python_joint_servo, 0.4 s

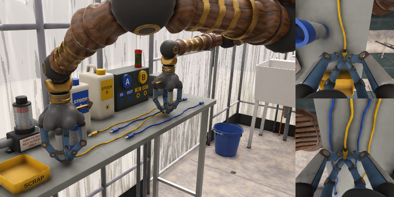R joints 27 80 -97 108 78 -87 126, 596 -6 29, -1 0 -100, 71 -71 0, 10, tips 0 -18 177, 16 4 177, 1 12 175, -11 -1 175. L joints 77 99 -114 99 96 -65 63, 593 581 28, 0 -1 -100, -72 -70 1, 7, tips 0 15 176, 15 -3 177, 1 -12 176, -11 0 175. Torso joints 303. Base. Camera -87 1067 462, 57 -77 -29, -80 -60 2
right.servo_j([0.479, 1.392, -1.690, 1.878, 1.365, -1.515, 2.203])
right.gripper.move(0.010)
right.move_thumb(0.000, -0.018, 0.177)
right.move_index(0.016, 0.004, 0.177)
right.move_middle(0.001, 0.012, 0.175)
right.move_ring(-0.011, -0.001, 0.175)
left.servo_j([1.340, 1.724, -1.986, 1.725, 1.674, -1.136, 1.098])
left.gripper.move(0.007)
left.move_thumb(0.000, 0.015, 0.176)
left.move_index(0.015, -0.003, 0.177)
left.move_middle(0.001, -0.012, 0.176)
left.move_ring(-0.011, 0.000, 0.175)
torso.move(0.303)
base.move(0.000, 0.000, 0.000)

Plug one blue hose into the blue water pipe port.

right.servo_j([0.481, 1.382, -1.701, 1.874, 1.349, -1.503, 2.200])
right.gripper.move(0.000)
right.move_thumb(0.002, 0.004, 0.162)
right.move_index(-0.010, -0.013, 0.158)
right.move_middle(-0.003, 0.000, 0.168)
right.move_ring(-0.003, 0.010, 0.169)
left.servo_j([1.335, 1.715, -2.000, 1.722, 1.661, -1.121, 1.104])
left.gripper.move(0.000)
left.move_thumb(0.001, -0.001, 0.166)
left.move_index(-0.009, 0.011, 0.159)
left.move_middle(-0.008, 0.003, 0.166)
left.move_ring(0.004, -0.012, 0.165)
torso.move(0.304)
